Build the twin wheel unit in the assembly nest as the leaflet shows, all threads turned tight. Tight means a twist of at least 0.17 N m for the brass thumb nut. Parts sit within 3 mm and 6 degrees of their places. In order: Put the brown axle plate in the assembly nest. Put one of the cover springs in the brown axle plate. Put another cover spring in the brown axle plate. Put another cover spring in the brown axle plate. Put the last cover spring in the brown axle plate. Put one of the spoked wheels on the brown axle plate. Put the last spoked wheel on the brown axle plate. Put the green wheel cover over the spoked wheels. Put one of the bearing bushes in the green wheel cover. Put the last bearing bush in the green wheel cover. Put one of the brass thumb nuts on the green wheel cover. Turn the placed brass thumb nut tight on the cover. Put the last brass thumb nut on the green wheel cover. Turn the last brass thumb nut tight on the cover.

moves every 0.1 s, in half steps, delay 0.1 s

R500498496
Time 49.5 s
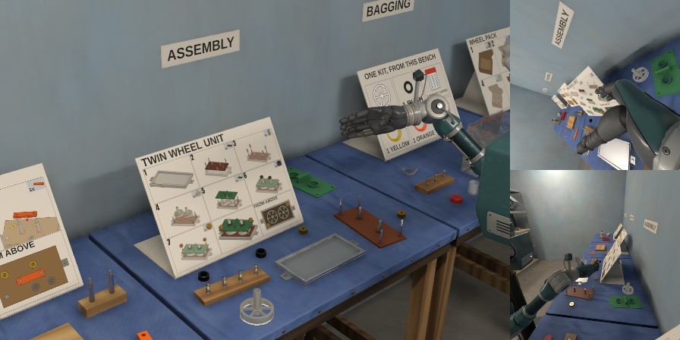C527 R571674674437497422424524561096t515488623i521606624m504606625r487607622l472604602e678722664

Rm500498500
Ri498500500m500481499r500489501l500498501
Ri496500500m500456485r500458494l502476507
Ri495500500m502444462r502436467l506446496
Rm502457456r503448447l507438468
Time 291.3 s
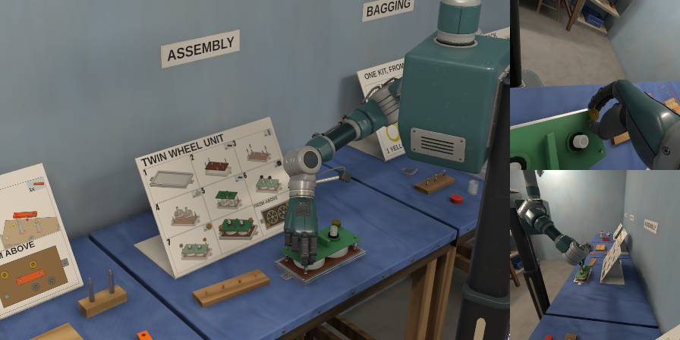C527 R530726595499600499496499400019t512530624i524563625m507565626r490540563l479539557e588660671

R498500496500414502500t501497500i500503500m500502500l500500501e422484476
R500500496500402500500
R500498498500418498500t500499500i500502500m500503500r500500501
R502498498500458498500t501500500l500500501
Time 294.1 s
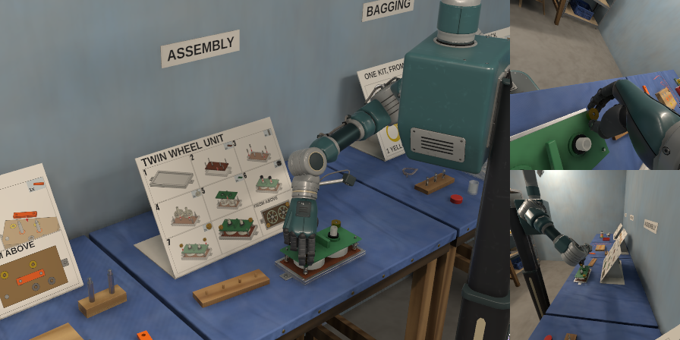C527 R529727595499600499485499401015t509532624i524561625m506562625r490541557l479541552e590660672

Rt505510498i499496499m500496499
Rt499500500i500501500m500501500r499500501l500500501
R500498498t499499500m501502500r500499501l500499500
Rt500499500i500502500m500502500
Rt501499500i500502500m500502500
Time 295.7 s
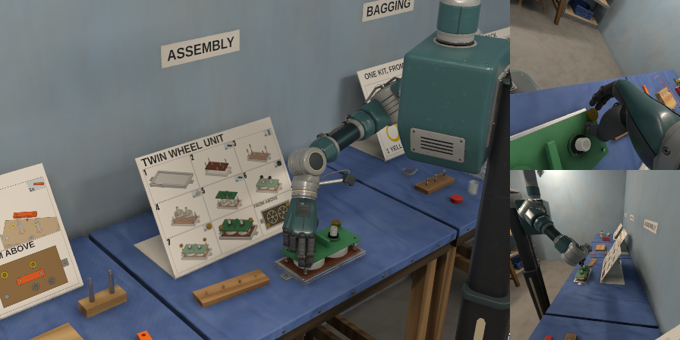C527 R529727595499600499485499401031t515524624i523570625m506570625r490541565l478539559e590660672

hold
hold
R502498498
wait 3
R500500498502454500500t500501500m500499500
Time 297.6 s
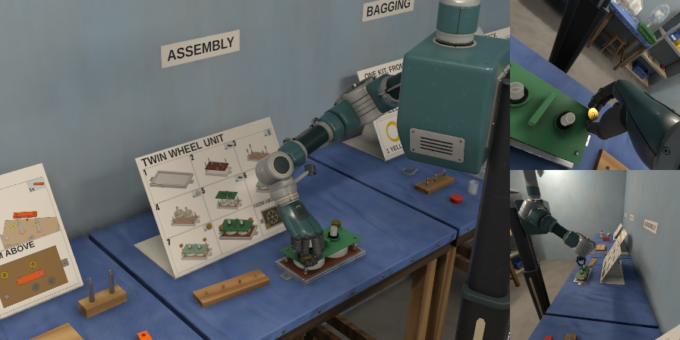C527 R530727595499600499563500423021t515528625i524564626m506565626r490541566l478539560e570657663

Rt500501500i500498500m500494500
R500500498500506500500t500506499i500497499m500498499
R500502498500524500500t501518494i499493497m500494496r500500498l501501498
R500502498500544500500t503528489i498487495m499489494r500500497
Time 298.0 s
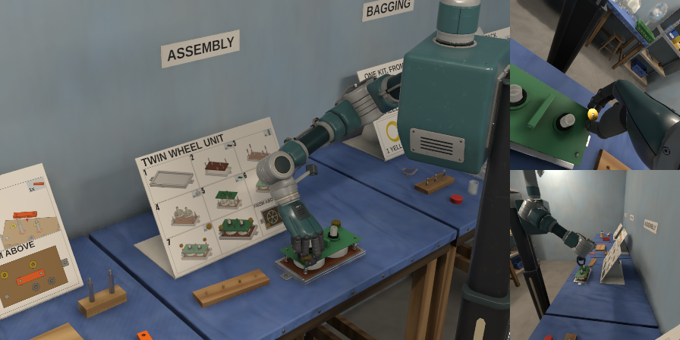C527 R530727594499600499560500420019t515528625i524562626m506562626r490541566l478539560e570657663

R502500498500552500500t504530488i497485495m499487494l501501497
R502500496500554500500i497485495m499485494r500500497e544502524
R500500496500556500500t508528489m499485493r500500497l500500498
R498500496500556500500t510529488i497487495l500500498
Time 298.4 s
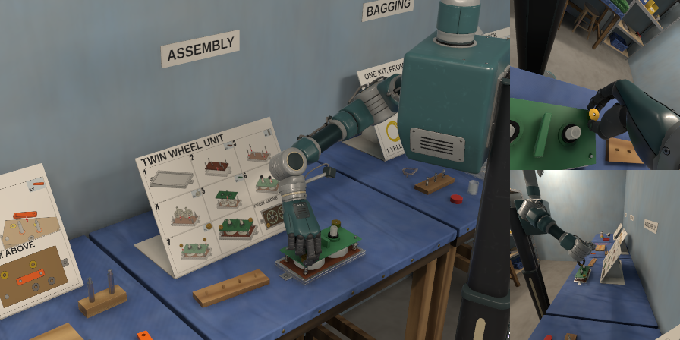C527 R530727595499600499525499403015t509531624i525559625m506563625r490541562l479540557e579658668

R498500496500556500500t513529489m499484493r499500497l500500498
R498498496500552502500
R500498496500532502500t515528488i496486494m500485493r500501497l500501498
Rt515529488m500488494l500501498
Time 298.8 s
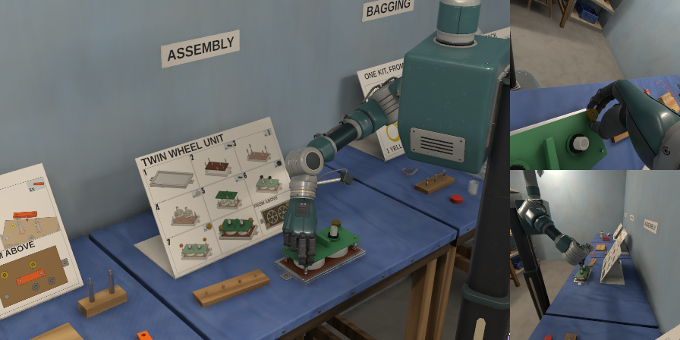C527 R529727595499600499487499401013t508532623i525560625m505560625r490541559l479540554e588659671

R502500496502502500500
Rt516529489i496484494r500501498l500501498
hold
Rt513522492i497487495m500492496
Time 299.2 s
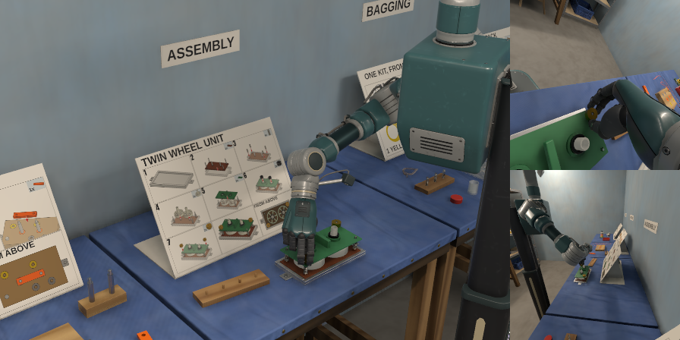C527 R529727595498600499485499401013t509532623i525561625m506559624r490542557l478541552e590660672

R504498496500498500500t504508498i499495499m500497499r500500501l500500501
R504498496500492500500t500499500i500501500m500501500
R504500498500466498500t500499500m500501500
R504500496502440498500t500499500i500502500m500502500l500499500
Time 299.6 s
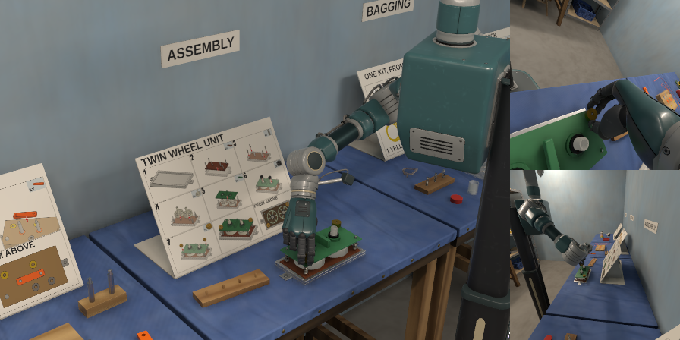C527 R529727595498600499491499400016t508530624i525562626m506561625r490542557l478542552e589660672

R502500498502428500500t501499500i500502500m500502500
R500498498500428500500t502495500i500506500m500505500r500499501l500499501
R500498498500428500500t504495500i499505500m500507500r500498503l501499504
R500500498500432500500t505497500r500499506e438488471
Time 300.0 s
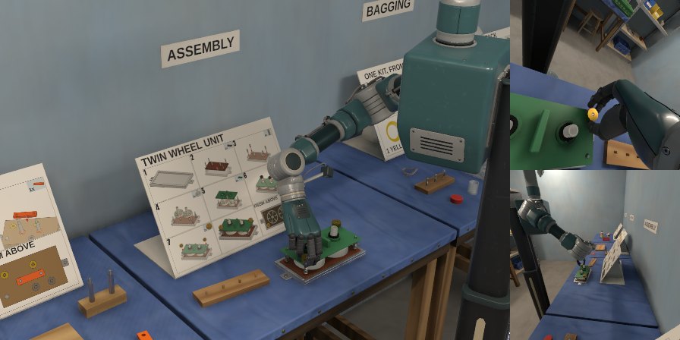C527 R530726594498600499548500412026t510525624i525567626m506566625r491541558l478540553e574658666

R500500498500456498500i499501500m500502501l500500502
Rr500500504l500500502
Rt502501501
Rr500500502
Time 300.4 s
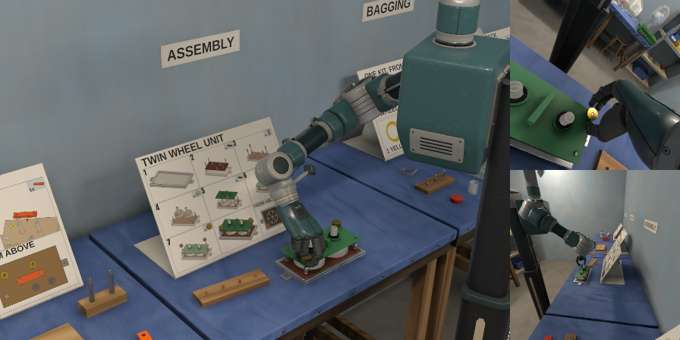C527 R530727594499600499564499423029t514525624i524568626m506568626r491540564l478540556e569656663

Rt501502501i500496500m500497500r500500502l501499503
R500500498t500506500i500494500m500495500
R502500498t500506500i500494500m500494500
R502500498500502500500t500506500i500493500m500494500
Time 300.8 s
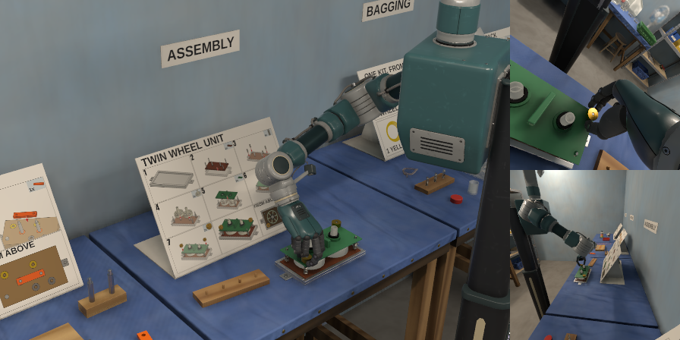C527 R530727595499600499564499423021t515528625i524564626m506565626r491540566l479539559e569656663

Rt500501500i499498500m500497500
Rt501513496i499494497m500495497r499500499l500500499
R500500498502506500500t503524491i498489495m500491495r500500497l500500497
R500500498502522500500t504532486i497485494m500487493
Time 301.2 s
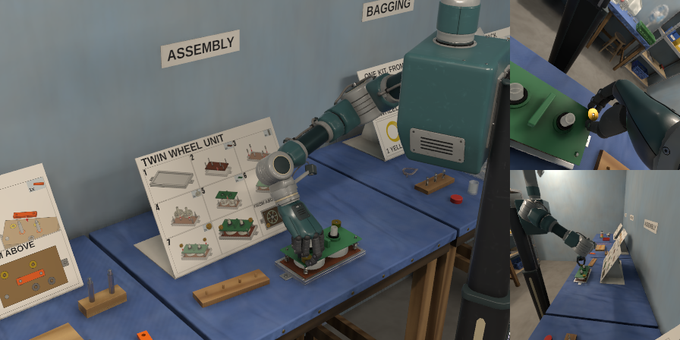C527 R530727595499600499563499422018t515529625i524562625m506562625r490540566l479539559e570656663

R502500498500540500500t503530488i497485495r500500497
R502500498500548502500m499486494r500500497l501501497
R502500496500550502500
R500500496500550500500t508529488r500500497
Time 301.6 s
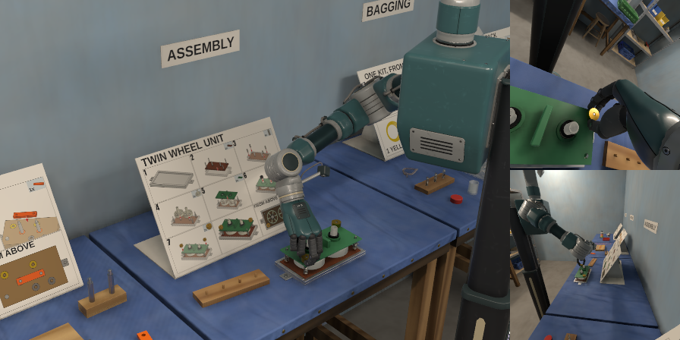C527 R530727595499600499538500407015t510531624i524560625m506563625r490540562l479540556e576658667

R498500496500550500500t511529488m500485493r500500497l500500498
R498498496500552500500e541498519
R498498496500548502500t514529489i497489496r500501497l500500498
R498500498500530502500t516529488m498484492l500501498
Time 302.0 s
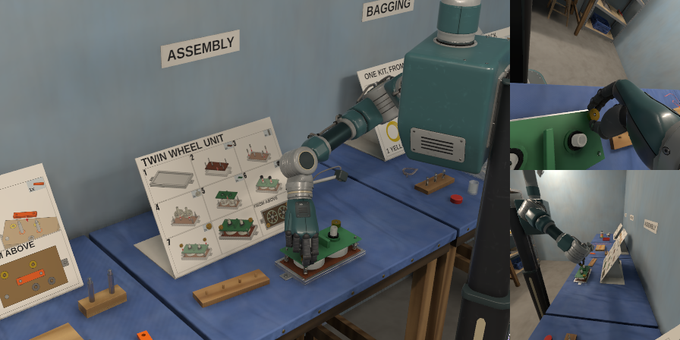C527 R530727595499600499501499400014t507532623i524559625m507564625r491540559l479540553e585658671

hold
Rt517530488r499501499
hold
R500498496t514523492i498490496m500489495l500501499
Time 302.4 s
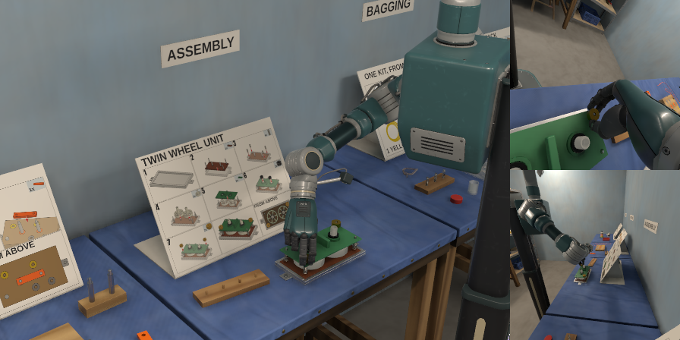C527 R530727595499600499493499400014t508532623i524560625m505562625r490541557l479541551e588659672

Rt505508498i499496499m500496499r501500500l500501500
Rt499499500i499500500m500501500l500499500
Ri499501500m500502500l500499501
Rt500499500i499502500m500502500
Rt501499500i500502500m500503500
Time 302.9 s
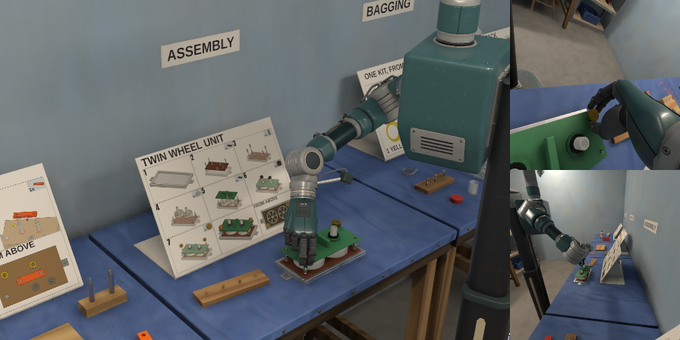C527 R530727595499600499493499400018t506529624i524562625m505564625r491541557l478541552e588659672

Rt502495500i500506500m500506500r500499502l501500501
Rt506493500i500508500m501506500r499499502l500500502
Rt507495501i500506500m501503501r499499506l501499505
Rr499499504
Rt503500500m501500500l500499502
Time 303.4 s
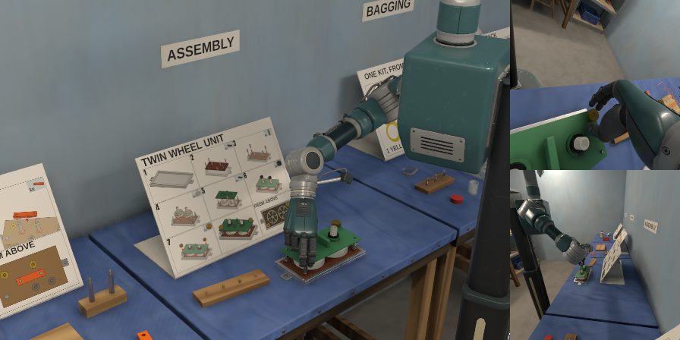C527 R530727595499600499492499400031t512523624i524569625m506570625r490540559l478540554e588659672

Rr500500502l500500502
R500498498t501501500r500500502
Rr500500502l501499502
Rr500500502l500500502
Rr500500502
Rl500500501
Rt500499500i500501500m500501500
R500496498
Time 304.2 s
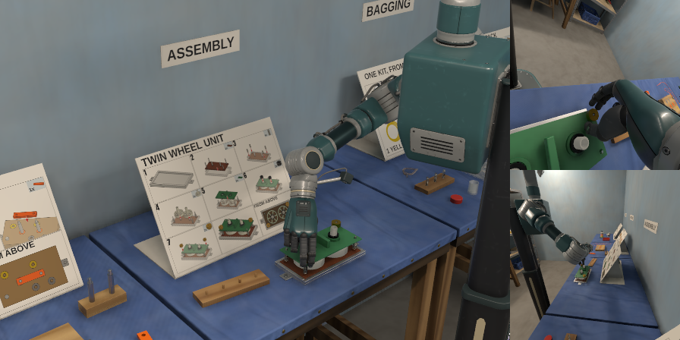C527 R530726595499600499492499400031t515524625i524570626m507570625r490540566l478539560e588658672

R500490498
R500480498
R502470498t500498500i500502500m500502500
R502460498t500492500i500508500m500508500
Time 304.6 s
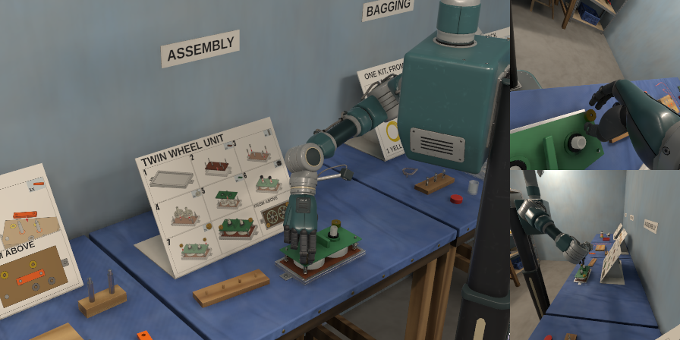C527 R530722595498600499492499400033t515523625i524571626m507571625r490540566l479539560e588657673

R502452502t500487500i500513500m500513500
R503434512502500506500t500483500i500517500m500516500
R506418525503500512500t500482500i500518500m500517500
R509414539503502518500t501486500m500513500
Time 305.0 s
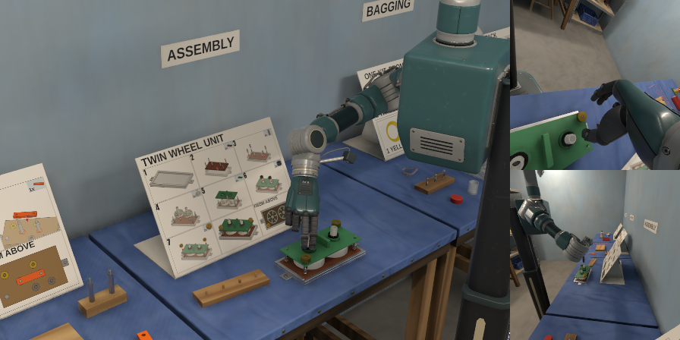C527 R530711597495600500493499400063t514508625i524586626m507586625r490540566l479539560e589653676

R512424547502500522500
R512442547502500524500
R509464541502500522500
R506494525501500516500
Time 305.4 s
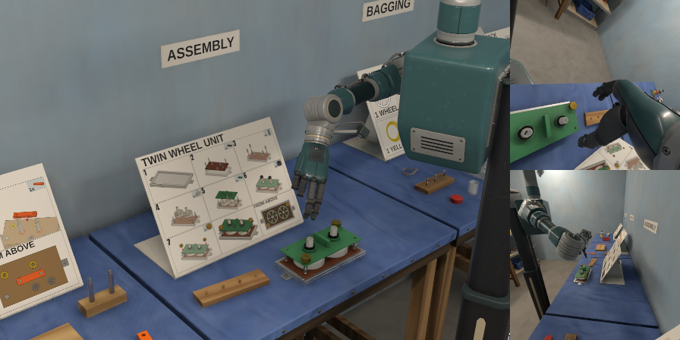C527 R532696608478598501492499400083t515497625i524596626m507596625r490540566l479539560e600644684

R503514510501500508500
R502516502
hold
hold
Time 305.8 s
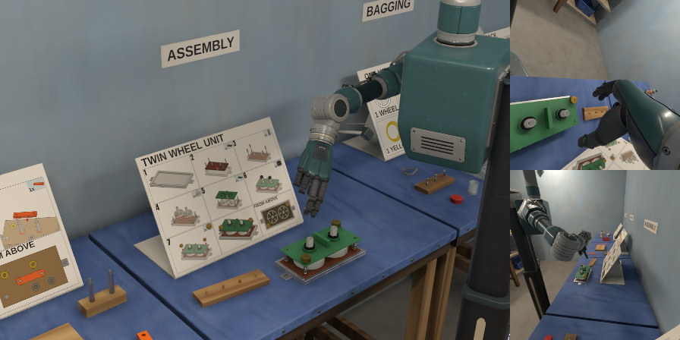C527 R532698611473596502492500400084t515497625i524596626m507596625r490540566l479539560e606642685

hold
hold
hold
R500500496
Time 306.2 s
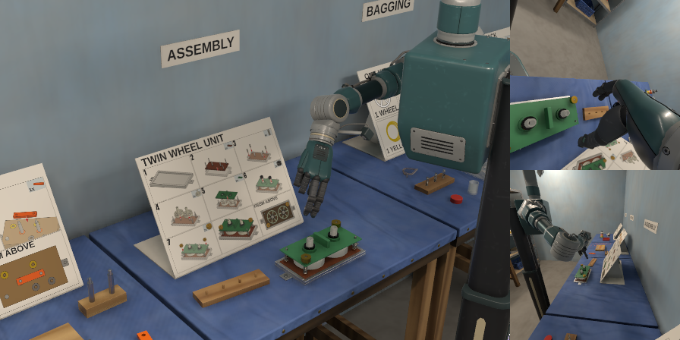C527 R532698611473596502492500400084t515497625i524596626m507596625r490540566l479539560e606642685

hold
hold
hold
hold
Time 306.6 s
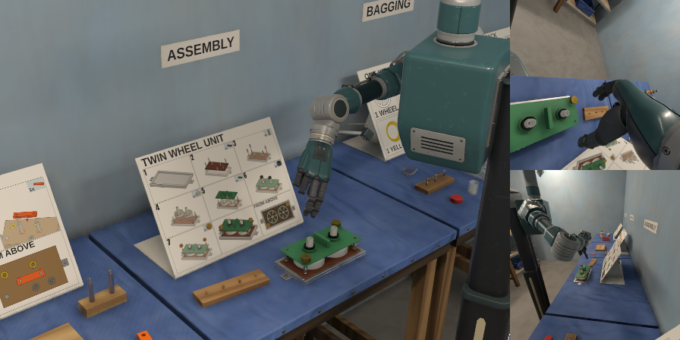C527 R532698611473596502492500400084t515497625i524596626m507596625r490540566l479539560e606643685

done
